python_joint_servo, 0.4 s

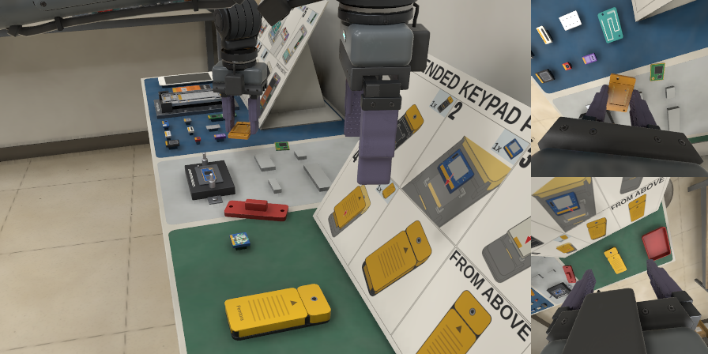R joints 0 0 -10 102 2 -102 8, 426 -181 249, 0 0 -100, 0 -100 0, 94. L joints -15 30 -13 86 -45 -55 -41, 270 321 59, 0 0 -100, 98 -22 0, 39. Torso joints 757. Base. Camera 342 -659 475, -3 88 -48, 100 2 -2
right.servo_j([0.004, 0.008, -0.181, 1.782, 0.042, -1.785, 0.140])
right.gripper.move(0.094)
left.servo_j([-0.255, 0.516, -0.225, 1.503, -0.791, -0.953, -0.723])
left.gripper.move(0.039)
torso.move(0.757)
base.move(0.000, 0.000, 0.000)

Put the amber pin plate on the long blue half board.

left.servo_j([-0.256, 0.516, -0.220, 1.509, -0.801, -0.958, -0.716])
left.gripper.move(0.031)
